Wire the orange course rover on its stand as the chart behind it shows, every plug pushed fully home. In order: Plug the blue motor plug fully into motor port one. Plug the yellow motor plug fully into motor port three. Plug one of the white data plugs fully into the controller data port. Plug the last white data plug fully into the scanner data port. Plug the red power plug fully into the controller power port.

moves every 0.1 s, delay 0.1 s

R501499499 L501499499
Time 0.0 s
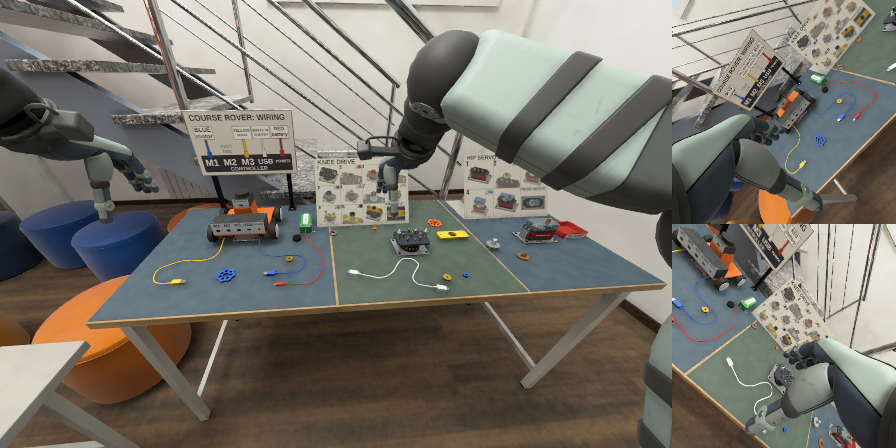C533 R524551353500600500492500600081t513490603i518589604m503590605r489590602e561517274 L419541330500600500507500400081t513510603i518411604m503411605r489410602e414515244 E497533

Lm500501500
Li498500500m500516499r500509501
Li496500500m500537488r500536496
Li496500500m501547468r502554473
Li497500500m502536463r502544457
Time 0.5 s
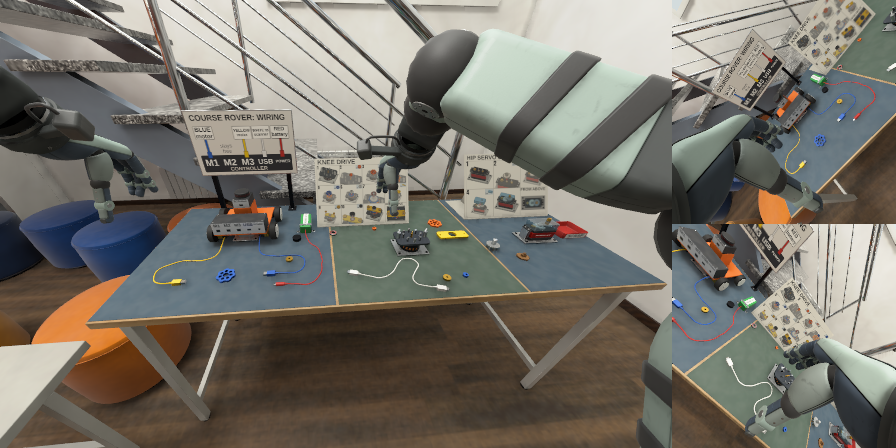C533 R524551353500600500492500600081t513490603i518589604m503590605r489590602e561517274 L419541330500600500507500400073t513510603i515411604m503438599r489434602e414515244 E497533

R501500498 Lm501516473r502521462
Lm501504488
Lm500501494
Lm500500496r500499496
Rm500499500 Lr500499496
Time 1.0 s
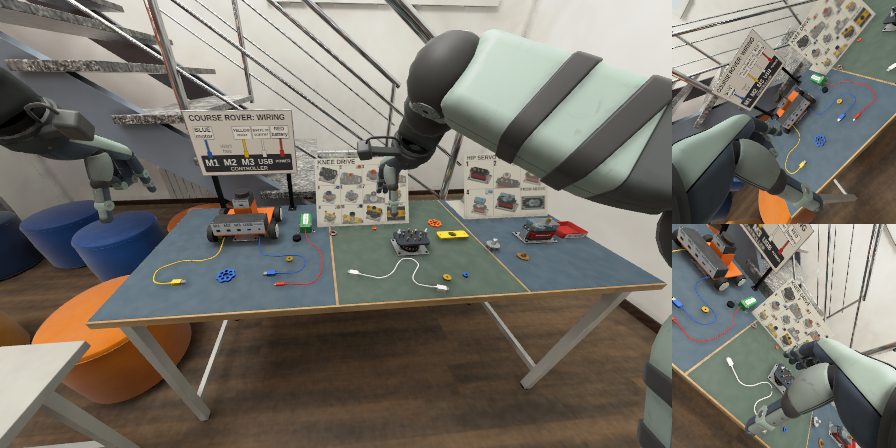C533 R524551353500600500492500600081t513490603i518589604m503590605r489590602e561517274 L419541330500600500507500400060t513511603i513411604m505464564r491467559e414515244 E497533

Ri498500500m500484499r500491501
Ri496500500m500463488r500464495
Ri496500500m501453468r502446473
Ri497500500m502464463r502457456
Rm501484473r502480460
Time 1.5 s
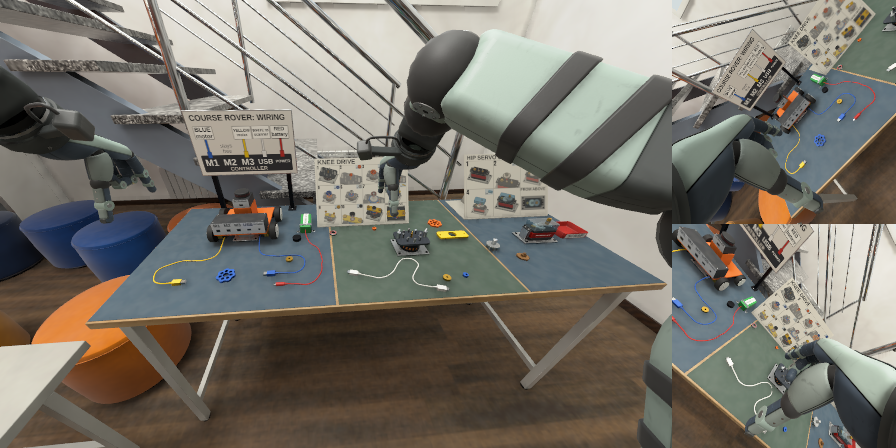C533 R524551353500600500492500600065t513490603i514589604m504545585r490543588e561517274 L419541330500600500507500400061t513511603i513411604m505463563r491466555e414515244 E497533

Rm501496488
Rm500499494
Rm500500496r500500498
R501500499500497500500t500503501i500497501m500500497 L501500498500503501500t500496501i500503501
R501501498501492499500t500507501i500493501 L501501498500508502500t500493501i500507501
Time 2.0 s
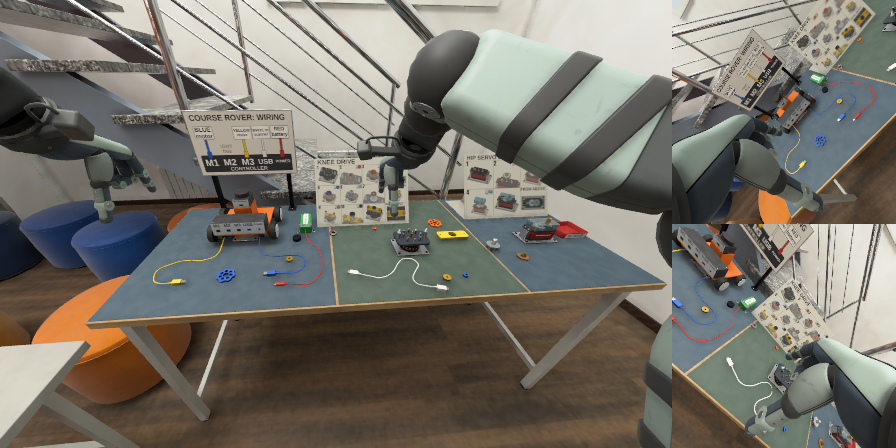C533 R524551353501600500492500600061t513489603i513589604m505537563r491534556e561517274 L419541330500600500506500400061t513511603i513411604m505463563r491466555e414515244 E497533

R503504496501484497500t500509499i500490498 L502505497501516503500t500491499i500510498
R506507494501476495500t500510494i500490493 L503509497501524505500t500490494i500510493
R510513492502471494500t500511489i500491489 L503515495502530506500t500489489i500509489
R514518489503467494500t500511488i500491489 L504522494502533506500t500489488i500509489e473518500
R517523486504466495500t500510491i500491493 L505528493503534506500t500490491i500509493e468525506
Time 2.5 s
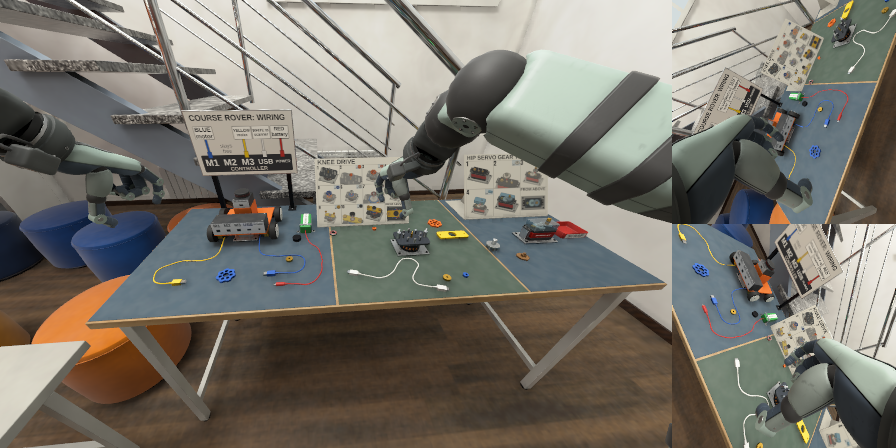C533 R527556351508600504453500588037t513505597i513573596m505537562r491534556e572519273 L420546329492600503466500406036t513494597i513427596m505463563r491466555e407519242 E497533

R520527485505466495500t501510496i501490497 L506533493504534506500t501490496i501510497e467530509
R523531483505466495500t501510498i501490499 L506537492505534506500t501491498i501510499e468533507
R524534481505466496500t500505500i500495500 L505540490505534505500t500496500i500505500e471534506
R526535480506466497500i500496500 L505542489505535504500i500504500e474535506
R528536480507466498500 L505543489506535503500e478533505
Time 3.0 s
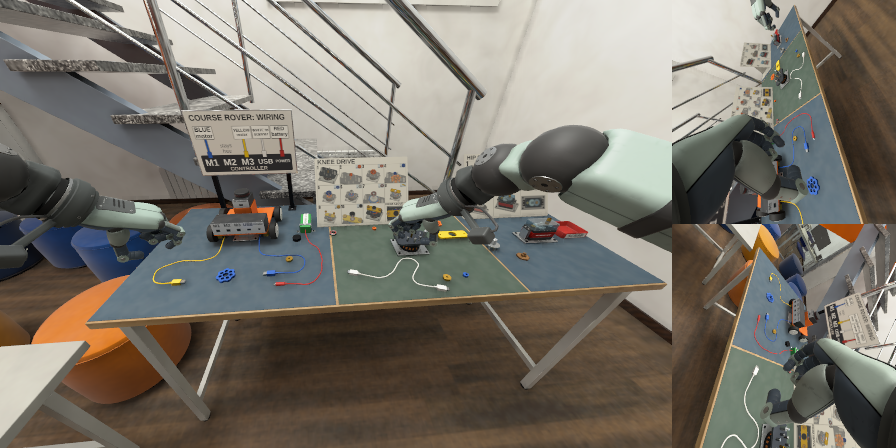C533 R539572343509598520409500542018t514518591i514560592m505537562r491534556e595530269 L422566325488598518416500446018t514483591i514440592m505463563r491466555e390535244 E497533

R528537480507466498500 L505543490507534502500t500499500e483528503
R527536480507465499500t501503500 L505542491507534501500t501497500
R526534482507465500500t501506498i501493498m500500499r500500498 L503540491507535501500t501494498i501507497m500500499r500500499
R524532483507466501500t500500499i500500499m501500500r500500499 L503538491507535500500t500499500i500500499m501500500r500500501
R522528485507466502500t500501499i500499499m500500501 L502534493507534498500t500499500i500499500r500500501
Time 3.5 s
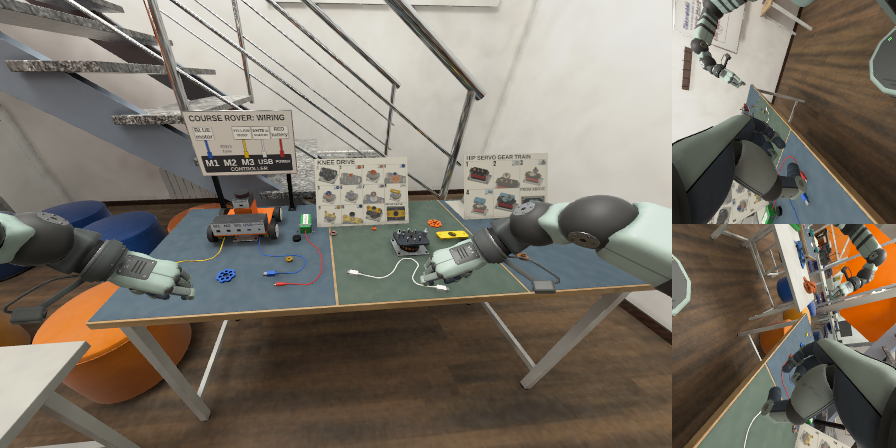C533 R553592333492594534403499478012t514521590i515555591m505537562r491534555e611544264 L425589321503594534400500509012t514479590i515445590m505463562r491466555e381549246 E497533

R520524487507466502500t500499501i499503501m500500501r500500501 L501529494507534497500m500500501
R515518491506469502500 L501521496506530498500
R509511494504475502500 L501514497505524498500
R506508496503479502500i500501500 L500509498504521498500t500501500
R505505496503483502500 L498505497503518498500
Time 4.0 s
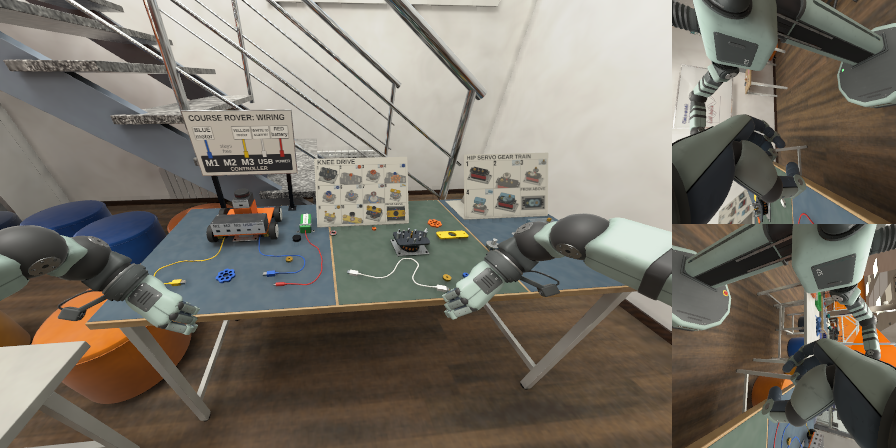C533 R560602328468589532429500429014t514521591i514558592m505536563r491534556e609543266 L427602319527589536420501560013t514479591i514442591m505464563r491466556e384547252 E497533

R504503497502486502500 L498503497502514498500
R502501498501490501500 L499502498502509499500
L499501499501504500500
hold
hold
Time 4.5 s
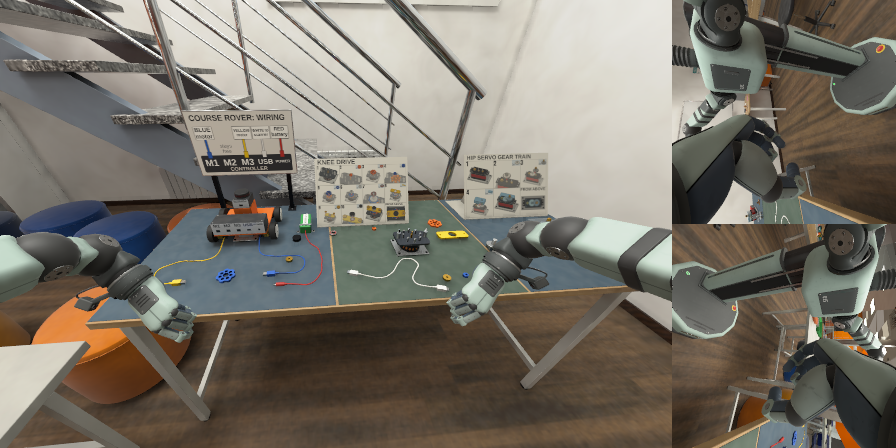C533 R561604327460588527444500417014t514521591i514558591m505536563r491534556e603537270 L426604318536588532433500574014t514480591i514442591m505464563r491466556e392537255 E497533

hold
hold
L501499499
R500499498 L501499498
L500499498
hold
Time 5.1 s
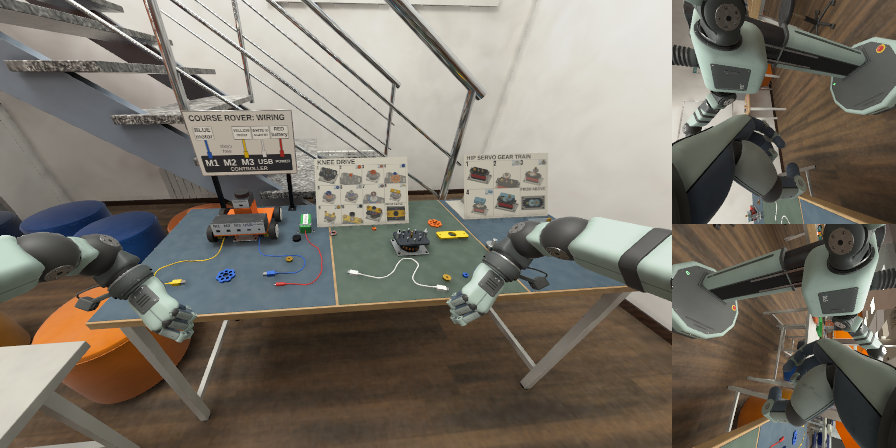C533 R561604327460588527443500418014t514521591i514558591m505536563r491534556e603537269 L427604318536588532433500574014t514480591i514442591m505464563r491466556e392537255 E497533

hold
hold
E502508
E506529
E512553
E514563
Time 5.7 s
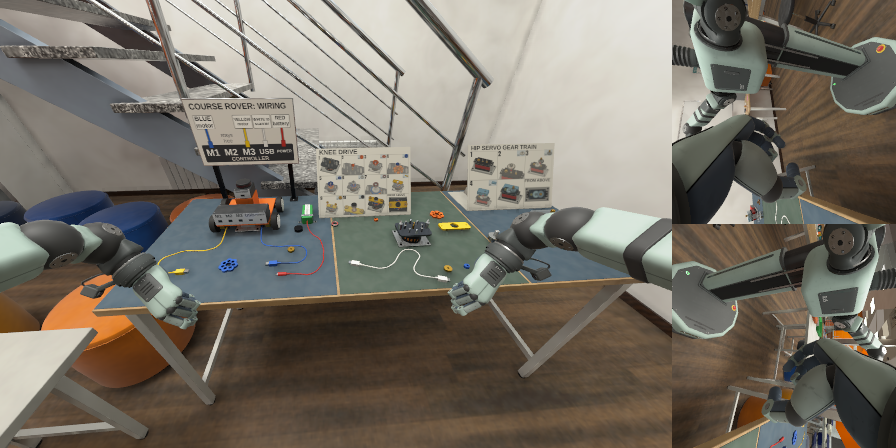C536 R563602327461588528442500418014t514521591i514558591m505536563r491534556e603536268 L428602319536588532434500575014t514480591i514442591m505464563r491466556e392535257 E497537

E511551
hold
hold
hold
hold
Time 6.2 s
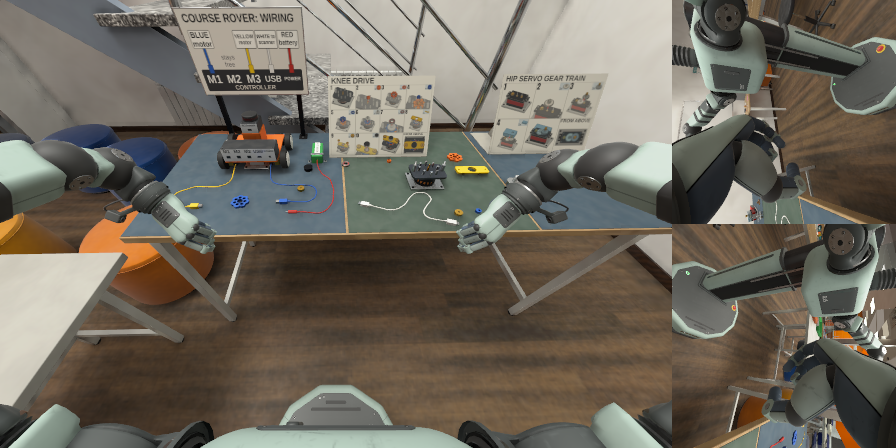C549 R567598326462588529439500421014t514521591i514558591m505536563r491534556e605531266 L432598325537588530437500578014t514480591i514442591m505464563r491466556e394531264 E500549

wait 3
B502502500
B508508500
B516515500
R497500501500500500500 B524522501
R496500502 B530528501
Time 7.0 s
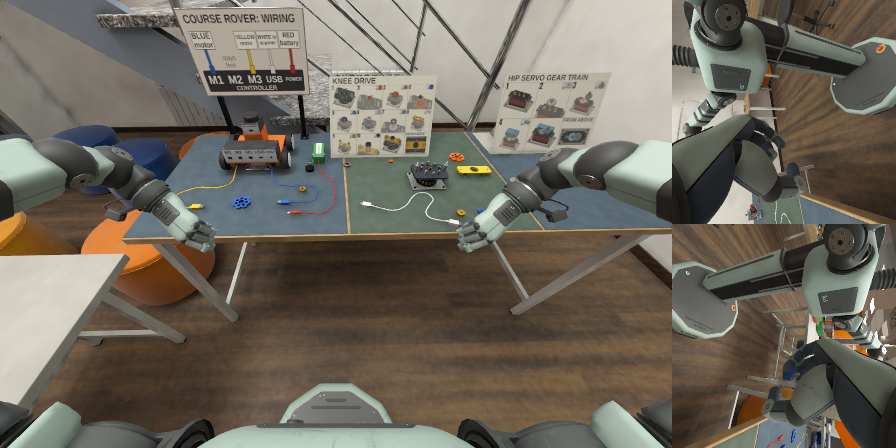C548 R567598327462587530439500421014t514521591i514558591m505536563r491534556e603532268 L432597326537588531437499578014t514480591i514442591m505464563r491466556e392531266 E500549

B536533501
B541538501
B545541501
R499499499 B547544501
B548545501
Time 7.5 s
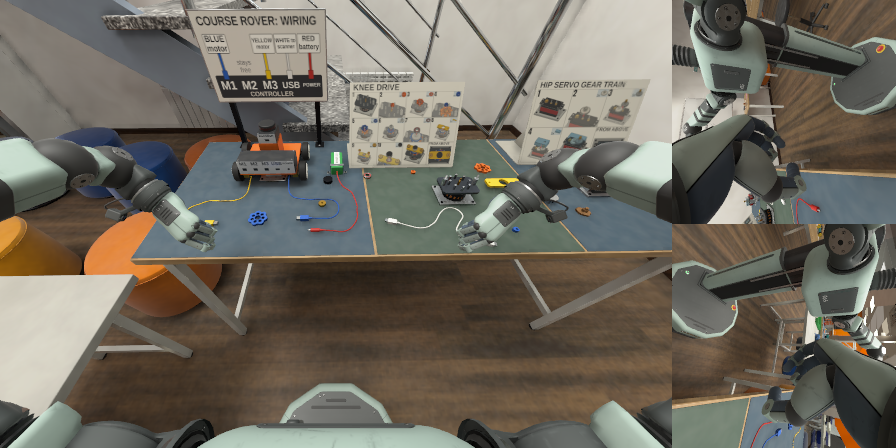C549 R567598326462588530439500421014t514521591i514558591m505536563r491534556e605532267 L432598325537588530437500578014t514480591i514442591m505464563r491466556e394531264 E500549

B549546501
B548545501
B546543501
B543540501
B539536500
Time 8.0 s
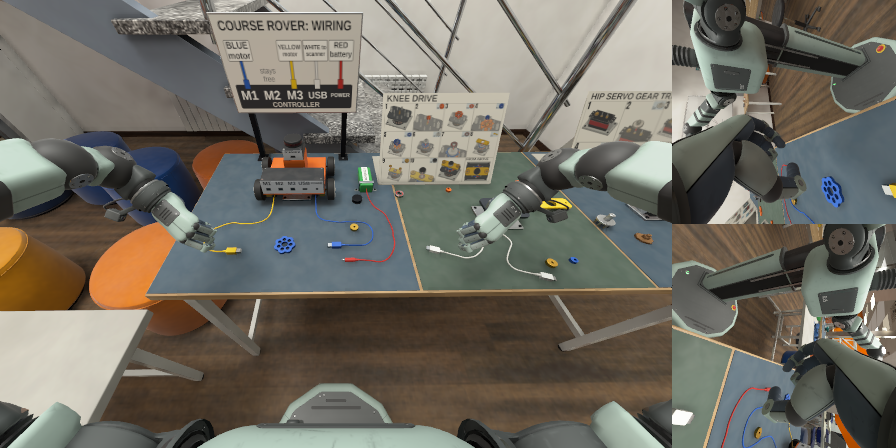C549 R567598326462588529439500421014t514521591i514558591m505536563r491534556e606531265 L432598325538588530437500578014t514480591i514442591m505464563r491466556e394531263 E500549

B534531500
B527525501
B520519501
B514513500
hold
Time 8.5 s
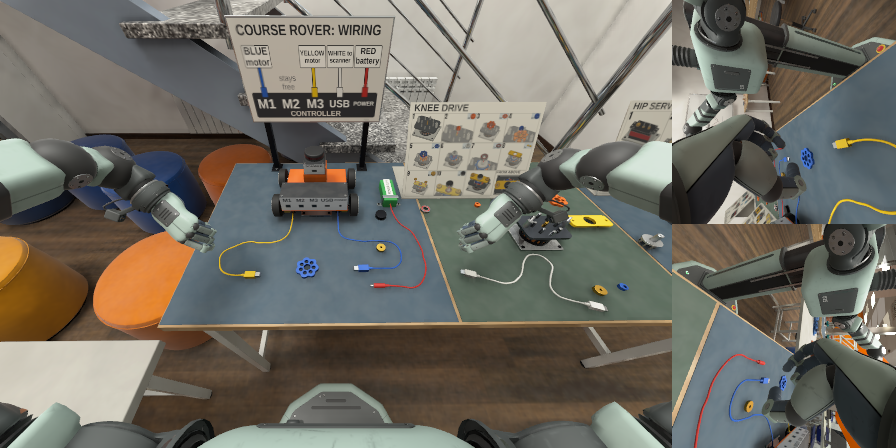C549 R567598325462588529439500421014t514521591i514558591m505536563r491534556e606531264 L432598324538588530437500578014t514480591i514442591m505464563r491466556e395531262 E500549

hold
hold
hold
hold
hold
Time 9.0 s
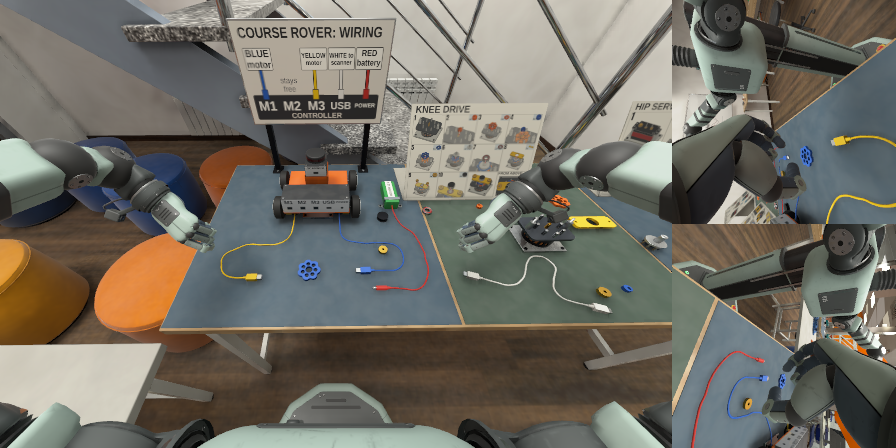C549 R567598326462587530439500421014t514521591i514558591m505536563r491534556e605532266 L432598325537588531437500578014t514480591i514442591m505464563r491466556e393531264 E500549

hold
hold
hold
hold
R494498499500497500500 L502499499500504500500
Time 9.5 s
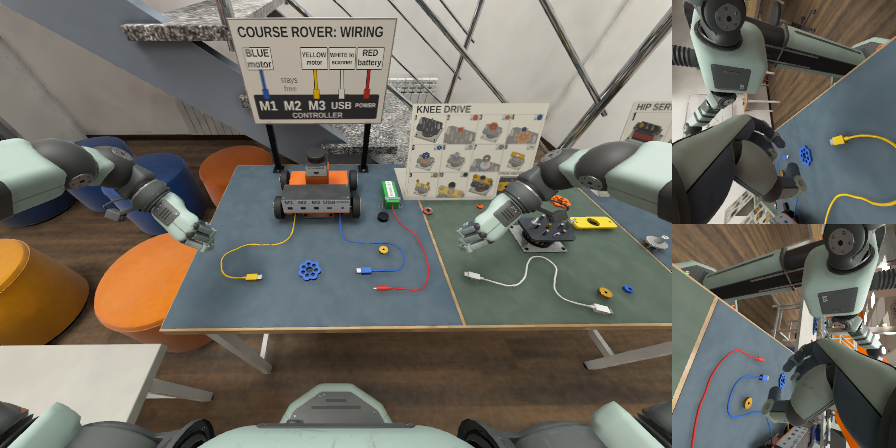C549 R567598326462588529439500421014t514521591i514558591m505536563r491534556e605532266 L432598325537588530437500578014t514480591i514442591m505464563r491466556e394531264 E500549

R486498500500494500500 L505500499500509500500
R476501502500490500500 L510507498500517500500
R467504502500486500500e480495522 L515517497500524500500
R460510502501484500500e474495526 L519529498500528500500
R457516502501484501500e471499530 L519537498500529500500
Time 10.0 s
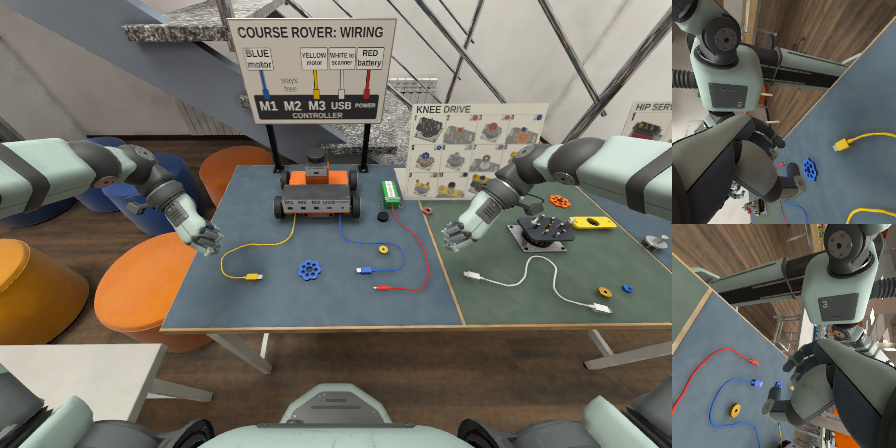C549 R557598327458588523451500413014t514521591i514558591m505536563r491534556e599530272 L437601324544588520458500591014t514480591i514442591m505464563r491466556e403528272 E500549

R457519502500484501500e469503532 L516539497500525500500
R458522501500485500500e466507533 L512535498501519500500
R459525500500485500500e464511533 L507525498501511499500
R462526500501485501500e462515532 L503514498501505499500
R469526500501487501500e466517528 L501506498
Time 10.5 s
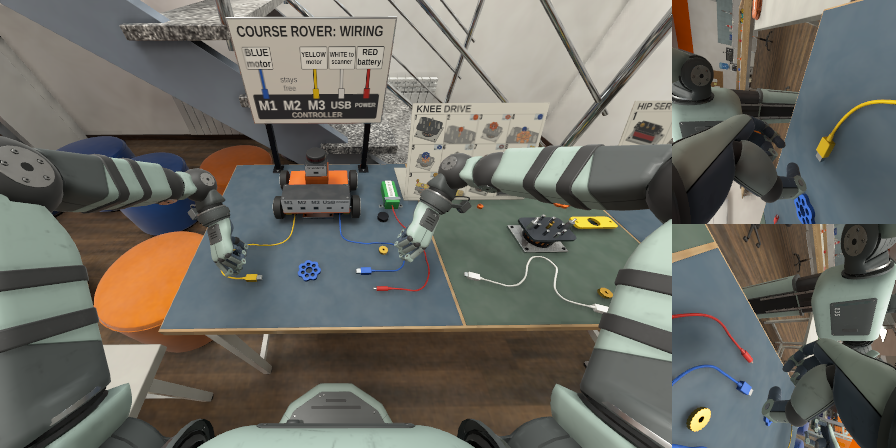C549 R534610327453588509479499402014t514521591i514558591m505536563r491534556e581531288 L444620322548588501497500600014t514480591i514442591m505464563r491466556e420532289 E500549

R477524500500490501500e473519522
R487518500500494501500
R494511499501497500500
R498504499
L500499498
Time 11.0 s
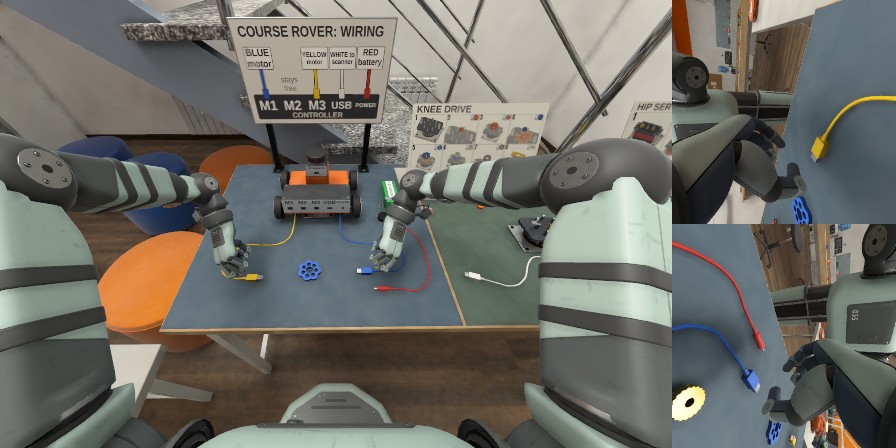C549 R523621327452587502496500400014t514521591i514558591m505536563r491534556e568538298 L445622322549587501498500600014t514480591i514442591m505464563r491466556e422533290 E500549

hold
hold
hold
hold
R499506498500498500500 L500506498500499500500
R496513496500496501500 L499514497
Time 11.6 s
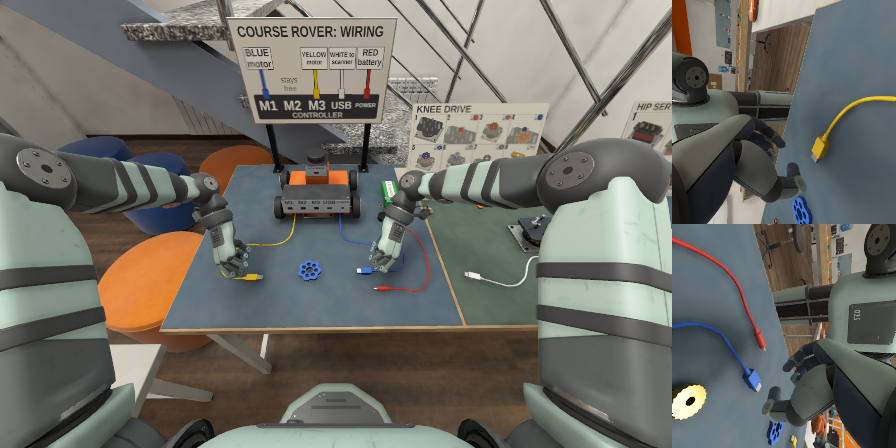C549 R523622327452587502496500400014t514521591i514558591m505536563r491534556e568538298 L445622322549587501498500600014t514480591i514442591m505464563r491466556e422533291 E500549

R494522496500495501500 L497523496500498499500e504517513
R494527496500495500500e482519513 L497528496500497499500e505522515
R495525496500496500500 L498526496e505520514
R497519497 L499520497e504517511
R500512497 L500512497e502513508
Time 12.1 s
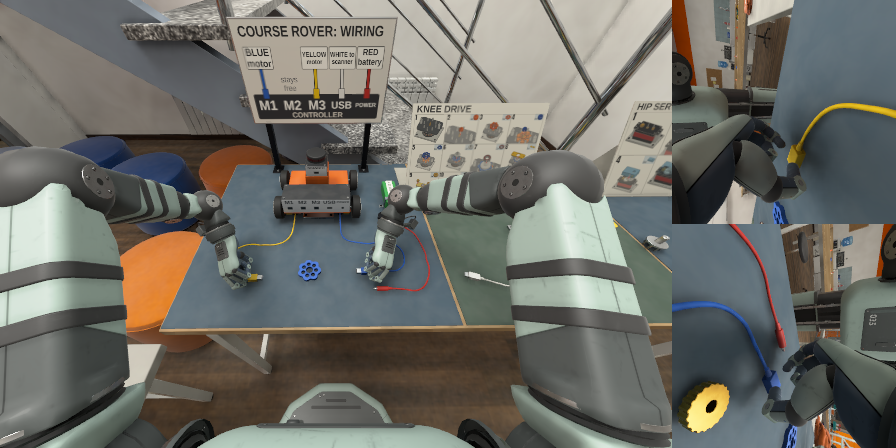C549 R520633326451587498504500400014t514521591i514558591m505536563r491534556e561545302 L444634321550587502495500600014t514480591i514442591m505464563r491466556e424541296 E500549

R501506498 L501506498500500500500e501510505
R501503498
L500502499i500499501
hold
hold
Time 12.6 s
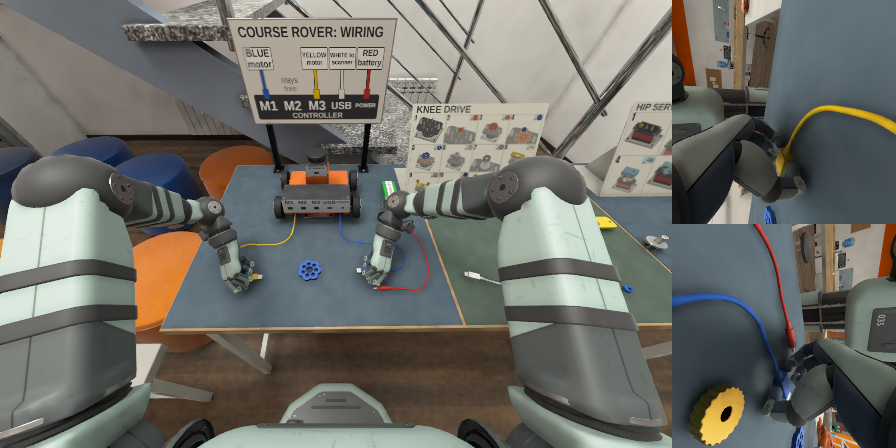C549 R519636326450587498504500400014t513521590i514558591m505536563r491534556e560547304 L444637321550587503495500600014t513480590i514443591m505464563r491466556e425544299 E500549

R501501499t501503500i500497501 L501501499t501497500i500502501
R501499499t501505500i500496501 L501499499t501495500i500504501
R501498500
R501499500i501495500 Li501504500
Ri501495500 Lt500498500i500505500
Rt500501500i500495500
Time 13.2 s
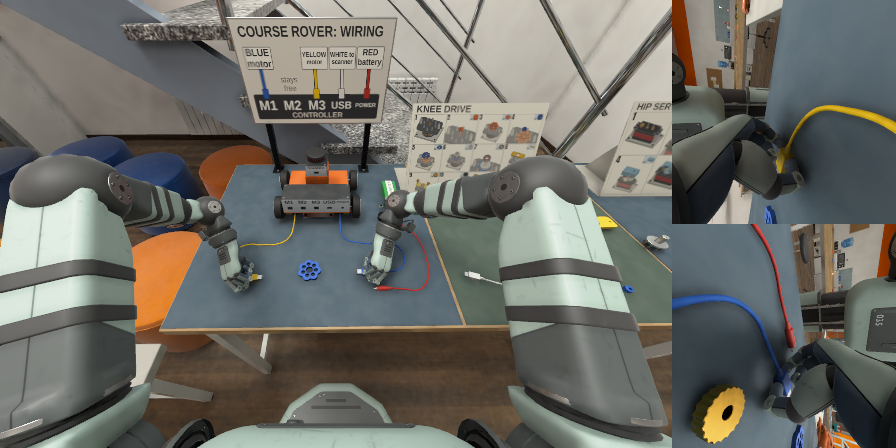C549 R520636326451587498504500400007t514525591i515554592m505536563r491534556e560547304 L444637321550587502495501600007t514475590i515446591m505464563r491466556e425544298 E500549

Rt500500499i500497499 Lt500502500i500500501
R500498499t501508496i502491495m500500498r500500498 L501499499t501495497i501506497m500500498r500500498
R501493501t501512494i502489493m500500497 L501493500500499500500t502487493i503512493m500500497e499500500
R501485502t501507497i501494496r500500497 L500484501500496500500t502483491i503516490r500500497e497496497
R502473506500501500500t501509497i501492496m500500497 L498472502501489500500t501488494i502512493m500500497e487488490
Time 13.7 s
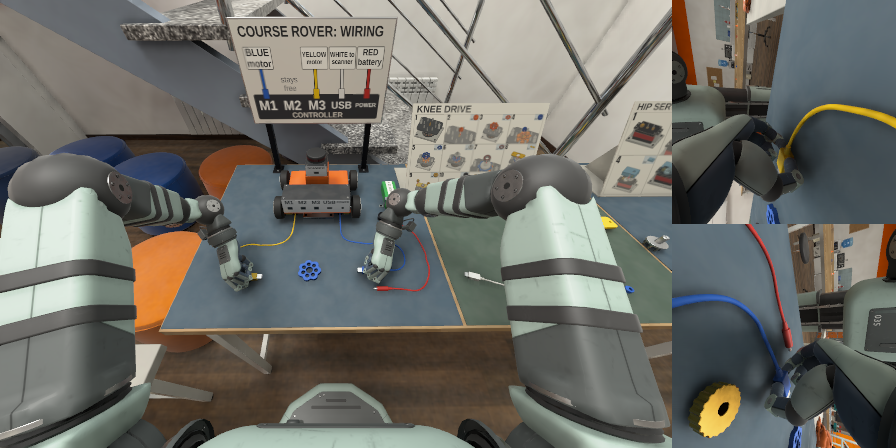C549 R520634326451587498504500400006t514526590i515551591m505537560r491534554e561546303 L444635321550587503493501600005t515474589i517448591m505463561r491466554e425543298 E500549

R502464511500502500500m500500497r500500498 L497463504501481500500t501491497i500509496r500500498
R502460519500506500500r500500498 L496460507500474500500t501493497i499508496m500500497r500500498
R501461525500511500500i502491496m500500497r500500498 L495460511500468500500r500500498
R499464529500516500500 L494462514500466500500t501493497m500500497r500500498
R494468530499519500500m500500497r500500498 L494465515500466500500
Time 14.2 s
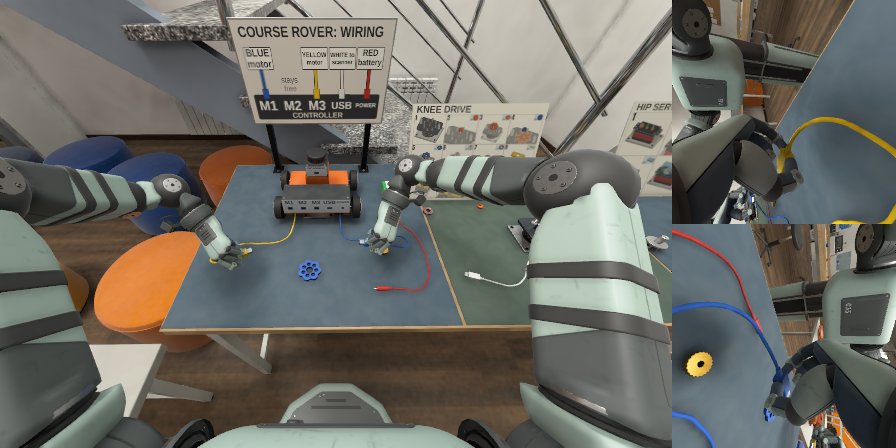C549 R520614337451587504492500400005t515526590i515551592m505537556r491534551e569543300 L441615327543587525450500586005t515474590i515448591m505463557r491466551e415532286 E500549

R483474525499521500500 L494468516500465500500m500500498r500499498
R472480518500524500500 L494471517500465500500
R462486509501527500500m500501499r500501498 L494474516500466500500m500499498r500499498
R456492502500529500500 L494477515500466500500
R452496498500531500500t501510495i501490494m500501499 L496480513500468500500e504485479
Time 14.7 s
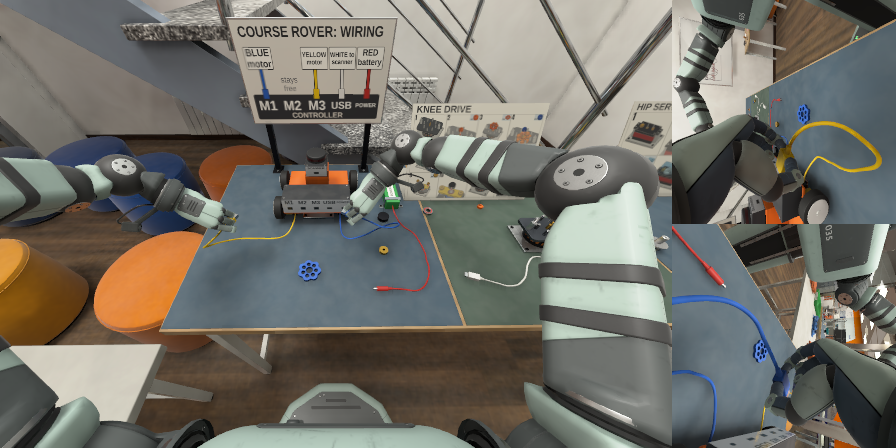C549 R506603348458588524449500414006t515526590i516551592m505537554r491534548e570541299 L437599337519587545407500538006t515474590i515448591m505463554r491465548e409521270 E500549

R451499497501533500500t502512494i502488493r500501499 L497484511500471500500r500499499e507486483
R452503497501534500500t502514493i503486492 L498489508500479501500e507490490
R454507498500534500500t502516492i503485490r500501499 L499493505500487501500e506494495
R458511500500533501500t502517491i503483489 L500497502500494500500
R463514503501531501500t501518489i504482488r500501500
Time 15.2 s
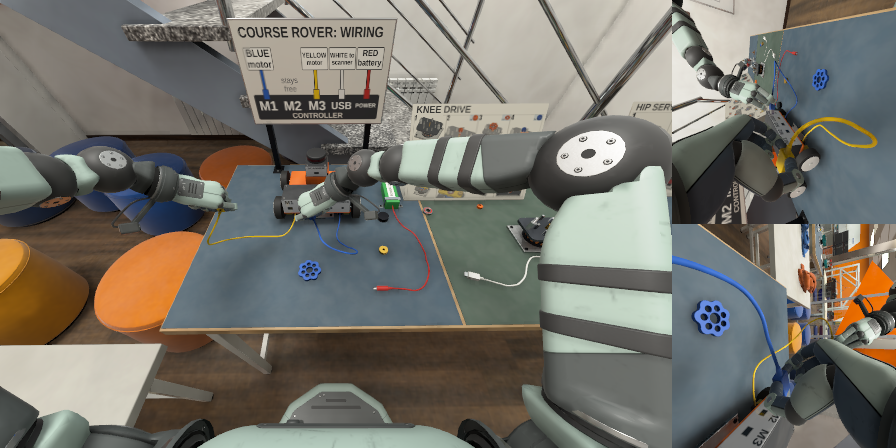C549 R480605348481588544408500461006t516526590i515551592m505538553r491536547e560532296 L434593343499588548400500498006t515474590i515448591m505462553r491464547e412515262 E500549

R471516505501526500500
R480517506500519500500
R489514506500511500500t501516491i503484489
R496509504500505500500t500512494i502488493m500500499r500500499
R500504501t500508496i501491495
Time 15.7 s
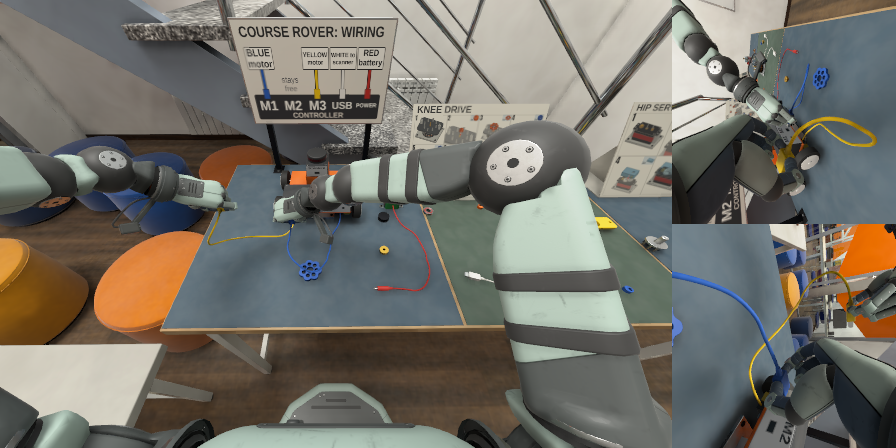C549 R469613351498588548400500497006t515526590i516551592m505538553r491536547e545533296 L435593343499588548400500497006t515474590i515448591m505462553r491464547e413514261 E500549

hold
R501499499501500500500
Rr500500501
hold
hold
hold
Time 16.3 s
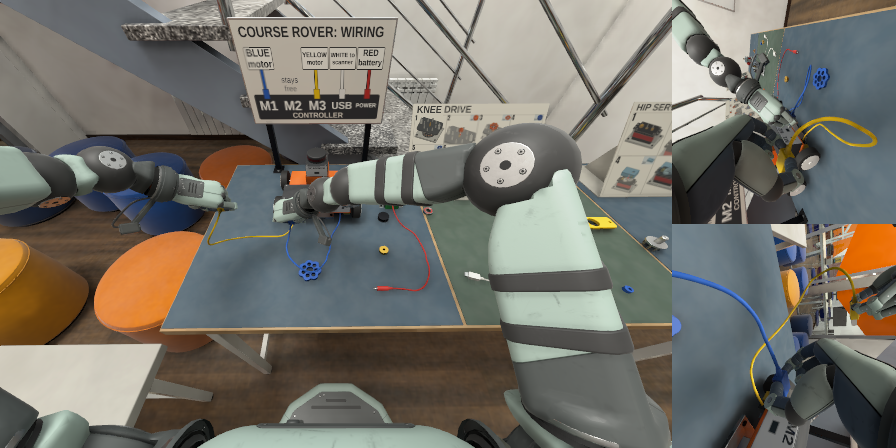C549 R469614352499587548400500497006t515526590i515551592m505538552r491536547e544534297 L434593343499588548400500498006t515474590i515448591m505462553r491464547e412514261 E500549

L502499499
R502499499
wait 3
R500501501
R498504503500500501500
R495506507499500501500
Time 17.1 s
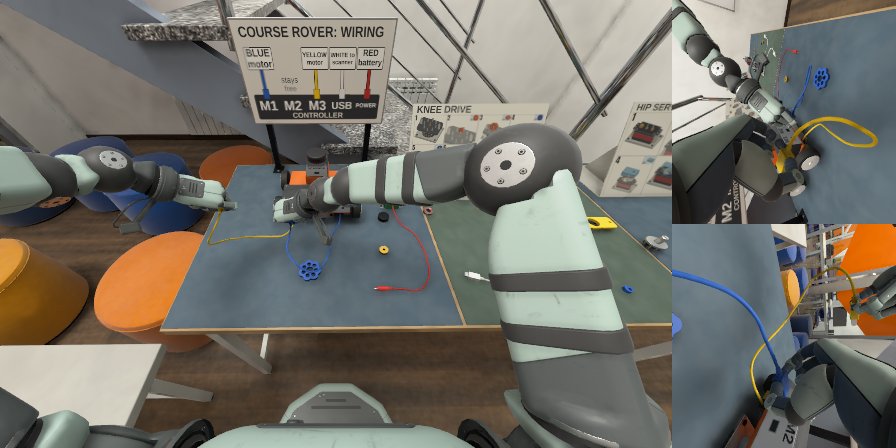C549 R469614352499587548400500497006t515526590i515551592m505538552r491536547e544534297 L435593343499588548400500498006t515474590i515448591m505462553r491464547e412514261 E500549

R494506510499500501500
R495505510
R497503509500500501500
R499501506 Lt499493497
R500500503
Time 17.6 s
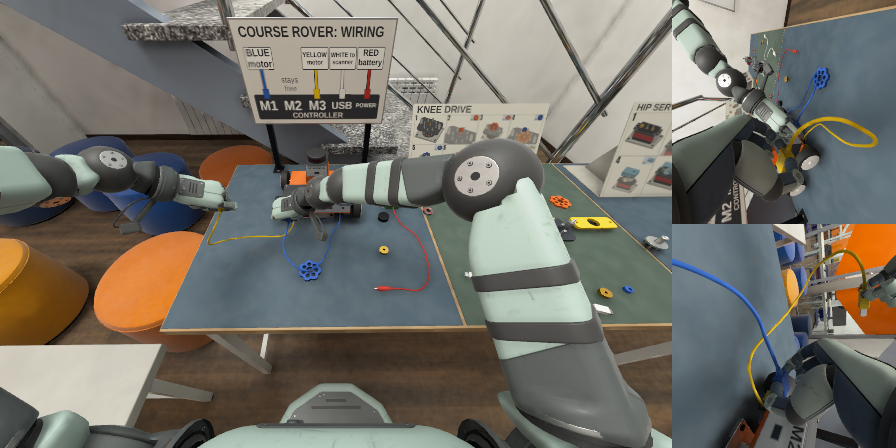C549 R466618357497588547400498497006t515526590i515551592m505538552r491536547e541539299 L435593343499588548400500498006t515474590i515448591m505462553r491464547e413514261 E500549

hold
hold
hold
R501499500
hold
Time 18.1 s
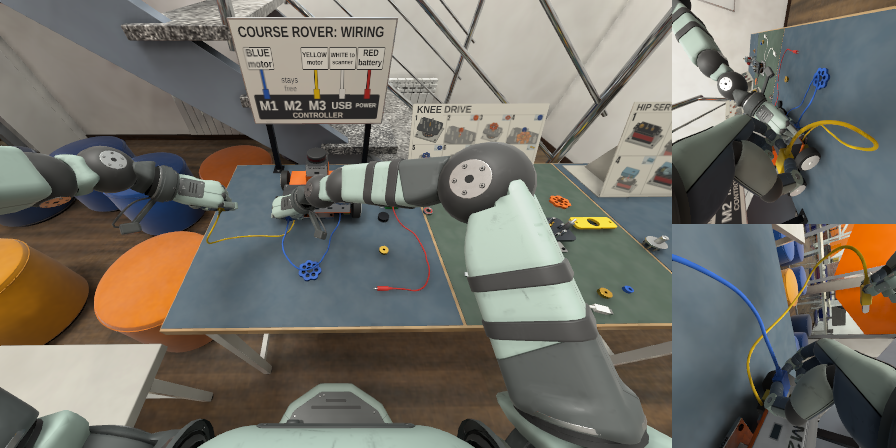C549 R465618358497588547400498497006t515526590i515551592m505538552r491536547e541540300 L435593343499588548400500498006t514474590i515448591m505462553r491464547e413514261 E500549

R501499501501499499500
R501499502
R501499503
R501499503500499500500
R502499503500498500500t500508497m500500501
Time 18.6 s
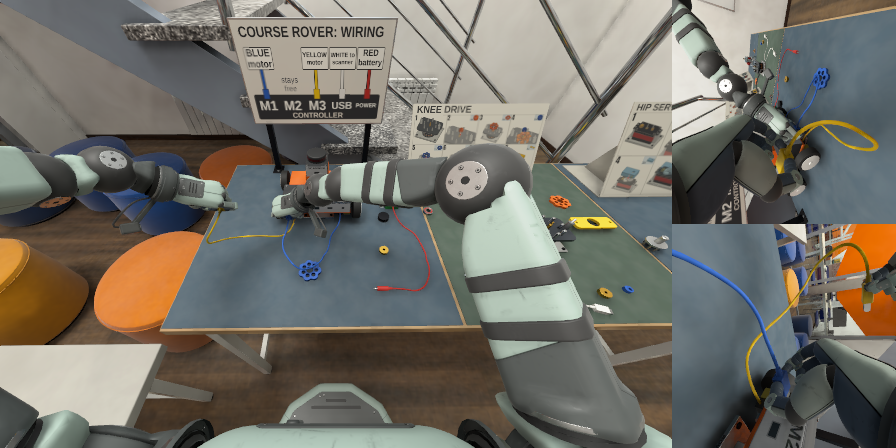C549 R465618360498588548400499496006t515526590i515551592m505538552r491536547e540541300 L435593343499588548400500498006t514474590i515448591m505462553r491464547e413514261 E500549

R502499503t499510496i502489494
R502499503t500512495i503488493
Rt500514493i503486491
Rt500516492i502485490
Rt501518491i500484489 L501499499
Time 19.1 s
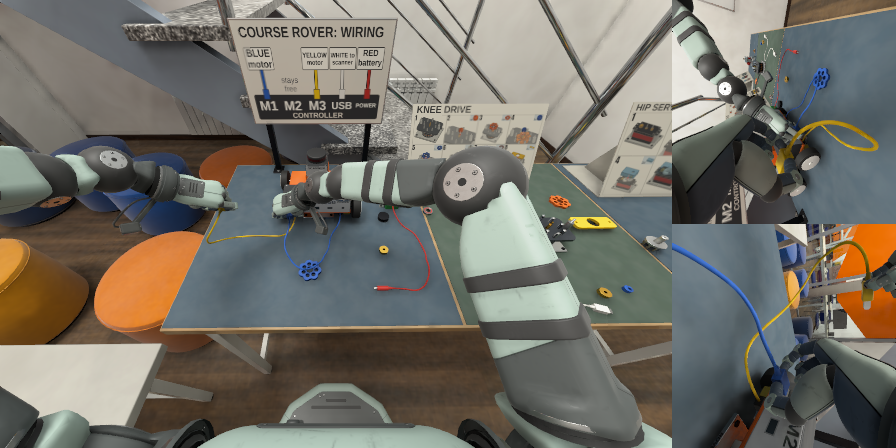C549 R465618361497588548400499495006t515526590i519550591m505538553r491536547e540542301 L435593343499588548400500498006t514474590i515448591m505462553r491464547e412515262 E500549

Rt502519490i502483488
hold
hold
hold
hold
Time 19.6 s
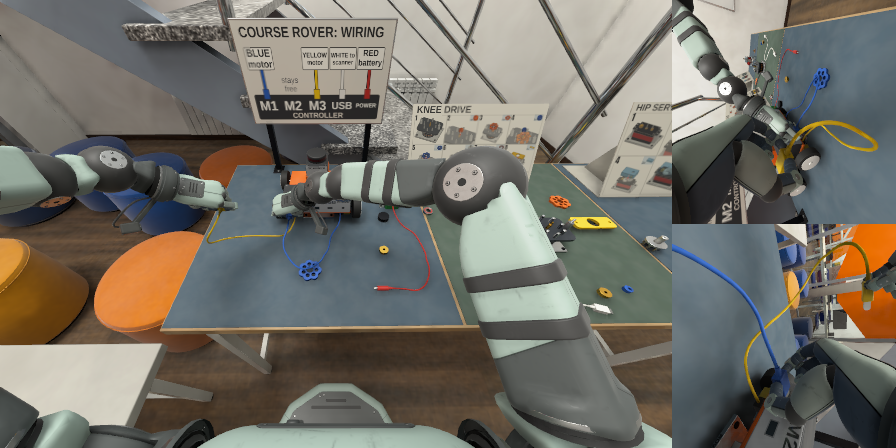C549 R465618361497588548400499494006t515526591i515551591m505538553r491536547e540542301 L435593343499588548400500498006t514474590i515448591m505462553r491464547e413515262 E500549

R502499501503500500500t502523486i504480485
R502499501505500500500t502524485i504479484
R502499501507500501500
R502499502507500501500i504479484
R502498506505498500500
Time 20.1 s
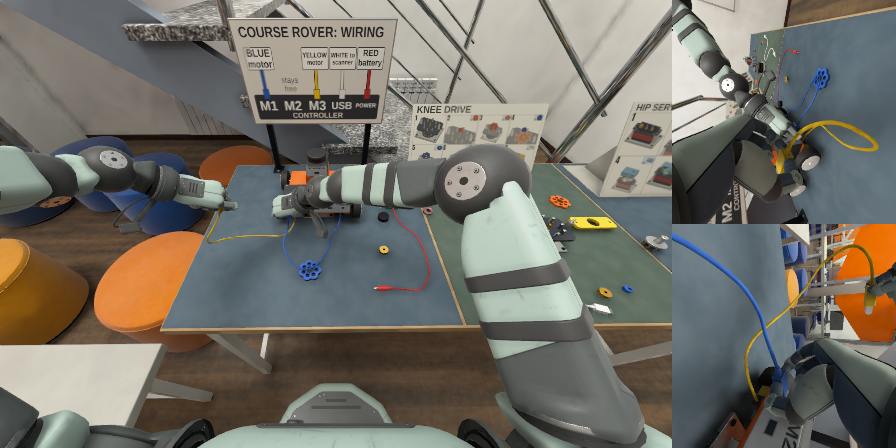C549 R465618361496584554400499494006t515526591i516551591m505538553r491536547e540541300 L435593343499588548400500498006t514474590i515448591m505462553r491464547e413514262 E500549

R502498510503496500500
R503499512502496501500
R503500512501496500500
R503499510
hold
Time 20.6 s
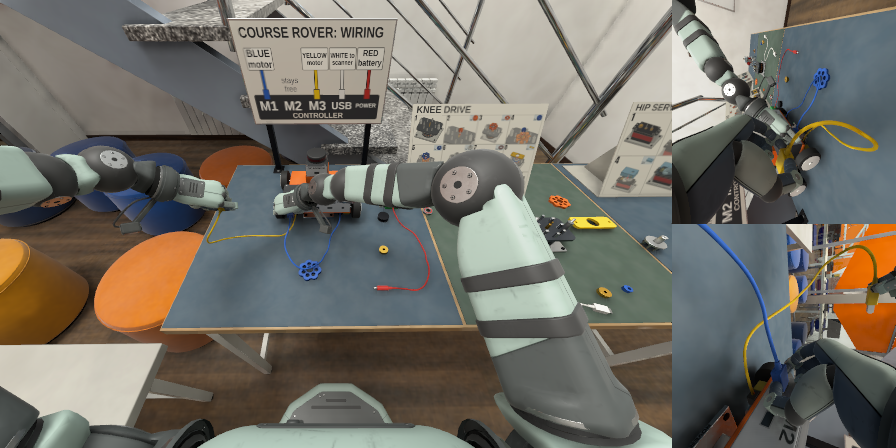C549 R465618365492582556401500486006t516526591i516551591m505538553r491536547e540543302 L435593343499588548400500498006t514474590i515448591m505462553r491464547e412515262 E500549

R502498503
R502498501500502501500
hold
hold
R502498501500501500500
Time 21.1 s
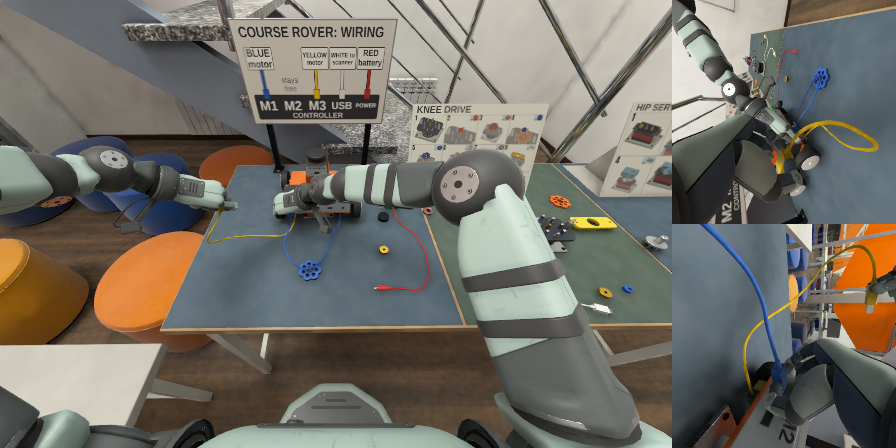C549 R465618364492582556401499487006t516526591i516551591m505538553r491536547e540543301 L435593343499588548400500498006t514474590i515448591m505462553r491464547e413515262 E500549

hold
hold
Rt501523485i504480485
R501499501t500512494i502489494
R500499500t500499500i500499500
R500499499i499500500
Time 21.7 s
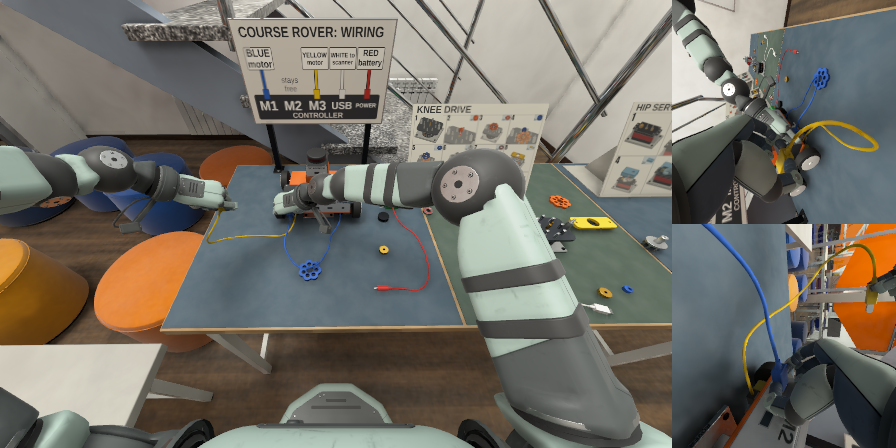C549 R465618364493582556401500488006t516526591i516550591m505538553r491536547e540543301 L435593343499588548400500498006t514474590i515448591m505462553r491464547e413514262 E500549

R500499498500501500500t500499500i499501500 Lt502493497i502509495
R501499493497503500500t500499500i500502500
R501499487494505500500t500498500i500502500
R501500485493505499500t499495500i499506500m500500501r500500501
R501500486495504499500i499505500m500499504r500499504
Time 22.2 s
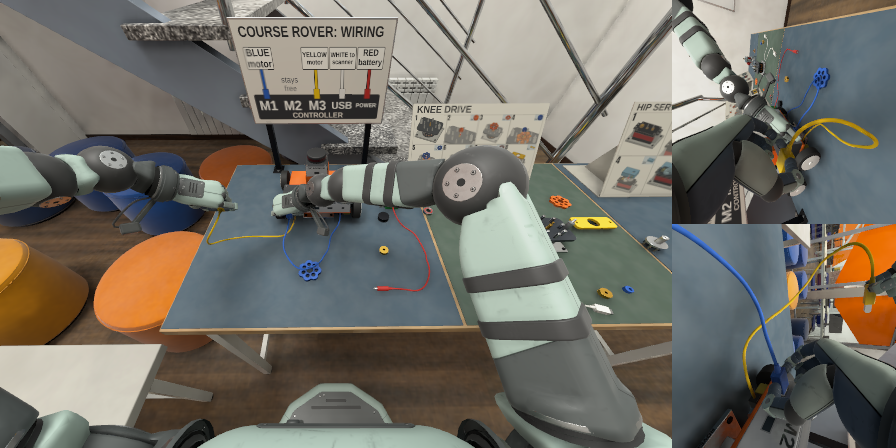C549 R465618361495585553400499492009t516523591i516553592m505538553r491536547e540541300 L435593343499588548400500498006t515474590i516449591m505462553r491464547e413514261 E500549

R501499491497503500500t499499500i499503500m500500505r500499504
Rt499501500m500500505r500499504
Rt499502499m500500505r500499504
Rm500499504r500499504
Rt500502499i500498500m500499503r500499503
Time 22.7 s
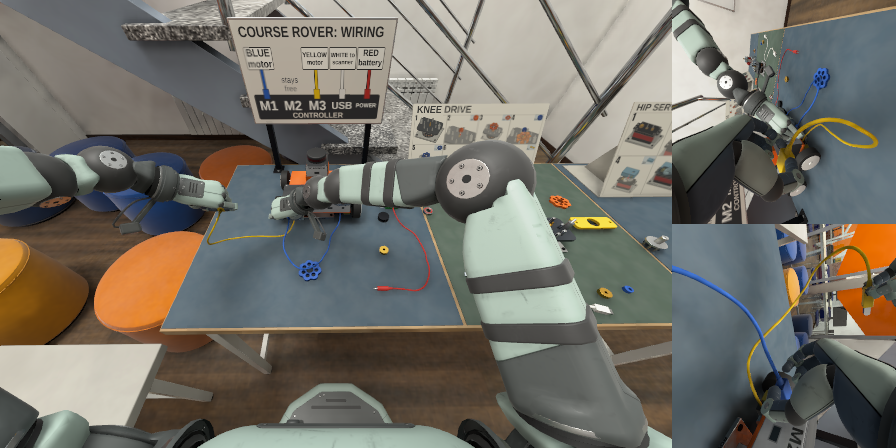C549 R465618358498587549400500497014t515521591i515557592m505537559r491535552e539539299 L435593343499588548400500498006t516474590i516449591m505462553r491464547e413514261 E500549

R501501499t500505500i500495500
R501503499500499500500i500495500m500500501
Ri501495500
R500500499t500502500i501495500
Rt500502500i501495500
